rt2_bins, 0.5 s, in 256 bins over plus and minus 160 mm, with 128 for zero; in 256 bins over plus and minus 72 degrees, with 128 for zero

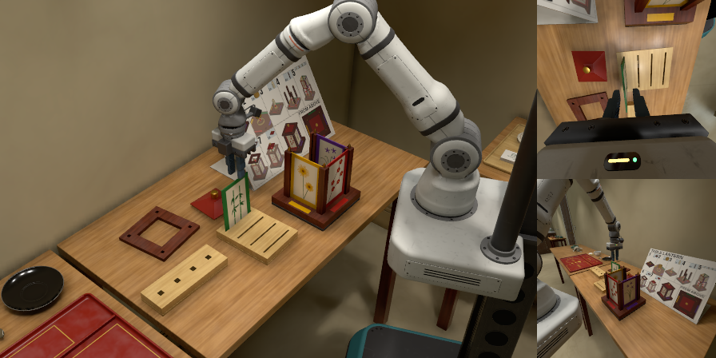R 600 32 195, -6 1 -100, -93 36 6, 22. Base. Camera 150 1284 1193, 22 -76 -61, -96 -28 0

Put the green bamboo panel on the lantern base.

0 131 130 122 128 128 128 203 128 128 128
